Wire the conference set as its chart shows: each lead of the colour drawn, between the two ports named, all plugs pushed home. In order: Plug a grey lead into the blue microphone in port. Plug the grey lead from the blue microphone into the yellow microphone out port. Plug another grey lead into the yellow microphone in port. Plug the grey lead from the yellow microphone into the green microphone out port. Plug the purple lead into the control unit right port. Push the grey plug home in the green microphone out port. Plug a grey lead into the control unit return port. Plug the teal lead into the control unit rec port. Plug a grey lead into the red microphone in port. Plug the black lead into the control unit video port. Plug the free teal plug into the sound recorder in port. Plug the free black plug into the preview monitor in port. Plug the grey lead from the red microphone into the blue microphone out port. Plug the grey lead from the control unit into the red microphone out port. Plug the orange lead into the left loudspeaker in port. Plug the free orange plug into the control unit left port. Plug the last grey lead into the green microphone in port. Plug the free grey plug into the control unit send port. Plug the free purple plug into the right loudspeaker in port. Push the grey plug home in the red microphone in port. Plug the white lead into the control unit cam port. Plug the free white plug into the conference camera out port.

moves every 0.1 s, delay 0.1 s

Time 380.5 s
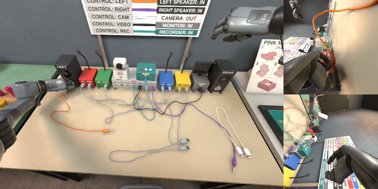C550 R570549356504568573408473530011t516527623i525565625m506544574r487541567e616511233 L390644387513566574402522498001t517466607i525442609m506455563r486457556e398583285 E500550

L502500514501500501500e513499513
R500502504 L502499512e504495507
Le500495503
L501500503500499500500
L500503499498499499500e489492494
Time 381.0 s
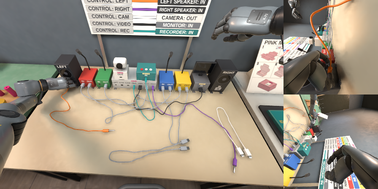C550 R570549355504568573408474530011t516527623i525565625m506544574r487541567e616511232 L391644389513565575402521499000t516465606i525442609m506455563r486457556e403582289 E500550

R499501502 L500497497499499499500e477487487
L501494498500500500500e482491488
L502494499
R500499499 L501494499
L500495499
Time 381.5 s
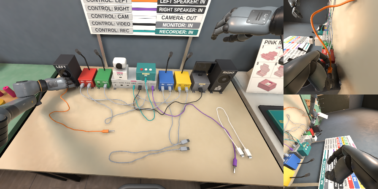C550 R570549355504568573408474530011t516527623i525565625m506544574r487541567e617511231 L391644388512566574402522497000t515465607i525443609m506455563r486457556e397578284 E500550

R501500499 L500495499
hold
hold
hold
Le496493500
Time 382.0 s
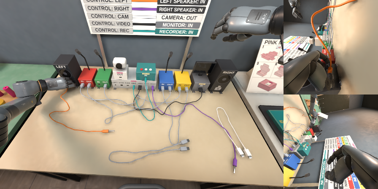C550 R570549355504568573408474530011t516527623i525565625m506544574r487541567e617511231 L391644387513566574402522497000t515465607i525443609m506455563r486457556e397579284 E500550

L500495499e495489501
Le495487502
R502499498 L500496499e497487504
L501496499500501501500e499487505
Le499487505
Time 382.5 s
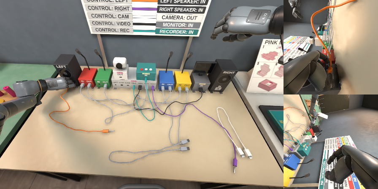C550 R570549355504568573408474530011t516527623i525565625m506544574r487541567e617511231 L391644388513565575402522498000t516465607i525443609m506455563r486457556e395574285 E500550

Le500487506
Le501487506
Le502488507
L501496499e503488508
Le504489508
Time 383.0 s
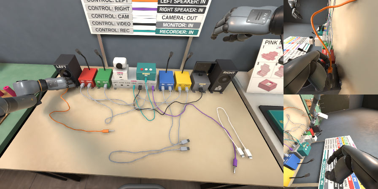C550 R570549355504568573408474530011t516527623i525565625m506544574r487541567e617511231 L391644388513565574402521498000t516465607i525443609m506455563r486457556e396569289 E500550

L502498501504500500500
L502500503509500500500
L502500506510500500500
L501501508508500499500
R501501501 L498505507504499499500
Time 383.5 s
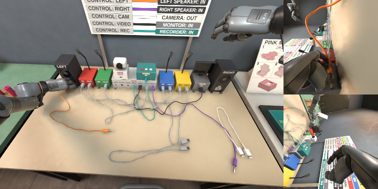C550 R570549356504568573408474530011t516527623i525565625m506544574r487541567e616511232 L391644389513558581402522500000t516465606i525442609m506455563r486457556e398570291 E500550

R502501501 L502502509502499500500e524530503
L506498510502500501500e518518505
L507496510e509510502
Le504505502
L505496509
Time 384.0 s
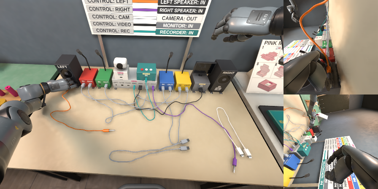C550 R570549355504568573408474530011t516527623i525565625m506544574r487541567e617511232 L391645391513554583403522501000t515464604i525442608m506455563r486457556e406583291 E500550

R503502503 L501497507499499501500e496485508
R502502503500501500500 L502495503499500500500e486459513
L504493502500501500500e486461510
R499501503 L505494503e494484501
R499500500 L504494502e497496499
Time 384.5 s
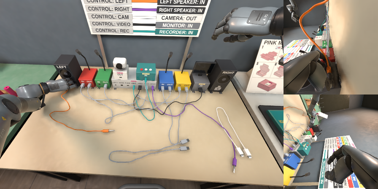C550 R570550355505568573408474530011t516527623i525565625m506544574r487541567e617511231 L391644390513554583402522501000t515465605i525443608m506455563r486457556e402572293 E500550

hold
hold
R502500500
hold
Lt504484493i499516490
Lt502493497i500507496
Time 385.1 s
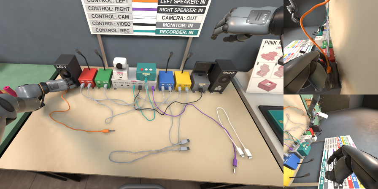C550 R570549355505568573408474530011t516527623i525565625m506544574r487541567e617511231 L391644390513554583402522501000t515465606i525443609m506455563r486457556e401571292 E500550

Lt500501500i500499500
hold
Lt499501500i500498500
Lt498501500i500498500
Lt497504501i500496499
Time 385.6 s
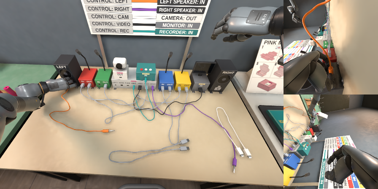C550 R570549355505568573408474530011t516527623i525565625m506544574r487541567e616511232 L391643390513553584403522501004t517468606i525441609m506455563r486457556e401570293 E500550

hold
L501501501t497504501i500498500
R500500501500499500500
Lt496503501
L499496497t496503501
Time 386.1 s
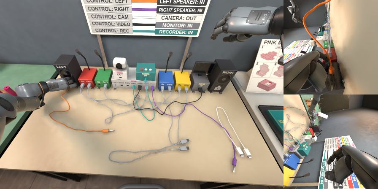C550 R570549356504568573408474530011t516527623i525565625m506544574r487541567e616511232 L391642390513553584403522501008t517470605i525438609m506455563r486457556e400570293 E500550

L499487491t496505502i500497500m500501502r500500502e482466493
L499479481t499506502m500501505r500501505e471456483
L500473472t502502502m500500506r500503507e466455471
L507473467498506500500t503499501m500500506r500502507e471464467
L515477464498512500500t503497500m500500506r500501505e476477468
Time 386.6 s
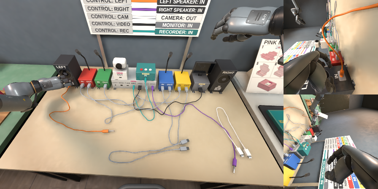C550 R570550355504568573408474530011t516527623i525565625m506544574r487541567e616511232 L390632382513553584402522502014t515475608i526435609m506455569r487460562e389553286 E500550

L521486467497516500500m500501505r500500504e485490477
L524494471497519501500t501499500e492497487
L526497475497521501500e499497497
L526498474497520501500m500500501
L527499474497520501500
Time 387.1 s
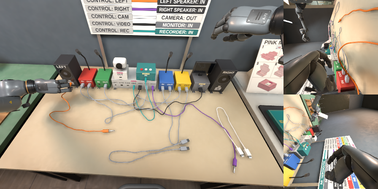C550 R570549355504568573408474530011t516527623i525565625m506544574r487541567e616511232 L403625365537556574407521531011t517473608i526435609m506456574r487460567e382545275 E500550

R501500499 L526498473497520501500e499501499
L526499473497520501500
L526500473497519502500
L528501473497520502500
L527501474497519502500
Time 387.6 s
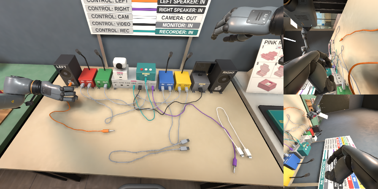C550 R570549355504568573408474530011t516527623i525565625m506544574r487541567e617511232 L418623350559560554423521560011t517473608i526435609m506456575r487460567e381543274 E500550

L528502473497519502500
L529503472498520502500
L530504472498520502500
L530504472498519503500
L530505472498519503500
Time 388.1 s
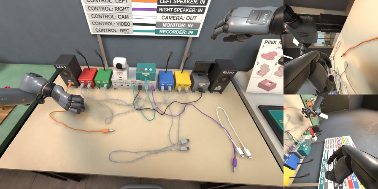C550 R570549355504568573408474530011t516527623i525565625m506544574r487541567e616511232 L434624335572564528449521583011t517473608i526435609m506456575r487460567e383542277 E500550

L530506472499519502500
L531511472499518502500
L530516473499517503500
L524521477499513502500
L517525484499508501500
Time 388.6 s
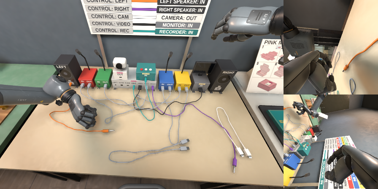C550 R570549355504568573408474530011t516527623i525565625m506544574r487541567e616511232 L450630319574567502478521595011t517473608i526435609m506456575r487460567e387542283 E500550

L511523489500505501500
L508518493
L504511496500501500500
L501504499
L500501500
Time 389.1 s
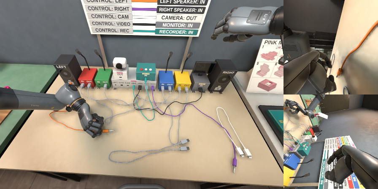C550 R570549355504568573408474530011t516527623i525565625m506544574r487541567e616511232 L455640314574568497484521596011t517473608i526435609m506456575r487460567e390548287 E500550

hold
hold
L502507498500496500500
L503513496500491500500
L503515496500491500500
L502514497500493500500
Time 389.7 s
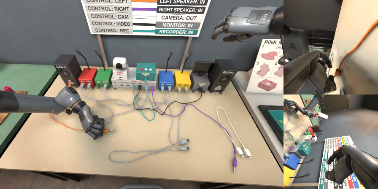C550 R570549355504568573408474530011t516527623i525565625m506544574r487541567e616511231 L455643313573568502478521595011t517473608i526435609m506456575r487460567e389549286 E500550

L501512499500496500500
L500509500
L500506500
L500506499
hold
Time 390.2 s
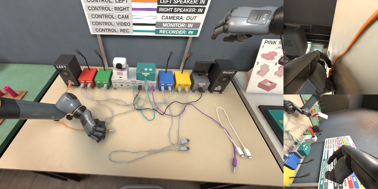C550 R570549355504568573408474530011t516527623i525565625m506544574r487541567e616511232 L456648313573568507472521594011t516473607i526435608m506456575r487460567e389553285 E500550

Lt501496501i500504501
hold
hold
Lt501498500i500504501
Lt501498500i500504501
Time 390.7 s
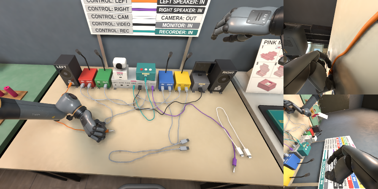C550 R570549355504568573408473529011t516527623i525565625m506544574r487541567e616511232 L456648313573568507472522593006t516469608i525437608m506456575r487460567e389553286 E500550

Lt501501500
Lt501504500i500504501
hold
Li499504501
Li499505500
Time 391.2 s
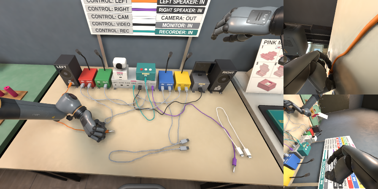C550 R570549355504568573408473529011t516527623i525565625m506544574r487541567e616511232 L456648313573568506472522593007t517470607i525438608m506456575r487460567e389553286 E500550

L499506503
hold
Li499504500
hold
hold
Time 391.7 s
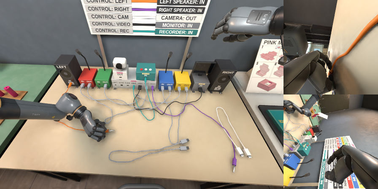C550 R570549355504568573408473529011t516527623i525565625m506544574r487541567e616511232 L456648313573568506472522593006t517471607i525441608m506456575r487460567e389553286 E500550

Li500504501
hold
hold
Li500504501
hold
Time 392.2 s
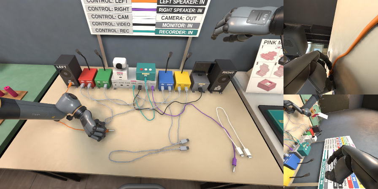C550 R570549355504568573408473529011t516527623i525565625m506544574r487541567e616511232 L456648313573568506472522593005t517471607i525443608m506456575r487460567e389553286 E500550

Lt500498500i500501500
Lt501496499i500502499m500500497r500500498
Lt501494498i500504498r500500497
Lm500500497
L499504501i500506499m500500497r500500497
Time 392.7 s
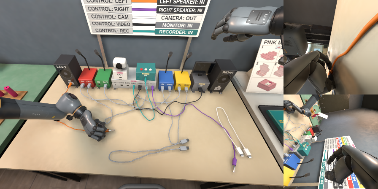C550 R570549355504568573408473529011t516527623i525565625m506544574r487541567e616511232 L456648313573568507472522593003t517469607i525443608m506456573r487460565e389553286 E500550

L498501501m500500497r500500497
L499498501t500496499m500500497r500500497
L500496501t500495499i499506498m500500497r500500497
L500495500m500500497r500500497
Lt501498500i500504498m500500497
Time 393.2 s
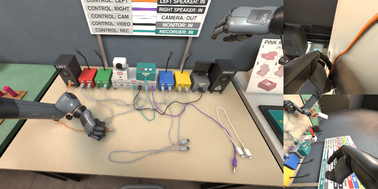C550 R570549355504568573408474530011t516527623i525565625m506544574r487541567e616511231 L456647313573568507472521593002t517469607i525444609m506456568r487460560e388552285 E500550

Lm500499498r500499499
Lr500498500
Lm500500501r500499501
L500495500500499500500t501495498i499506496
L500484499t501492497i499509495
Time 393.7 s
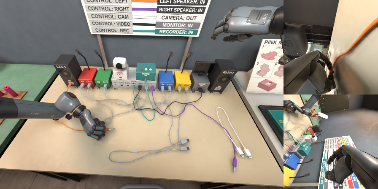C550 R570549355504568573408474530011t516527623i525565625m506544574r487541567e616511231 L456646313573568507472521594003t517469608i525444609m506455566r487458559e388552285 E500550

Re500500500 L500472500502498501500t501491496i499510494m500500499r500499499e493478490
L500463502503495502500t502490497i499510494m500499498r500499498
L501462505504492504500
L502467510505488506500t503489497i499511493m500499498
L503475515506486507500r500499499
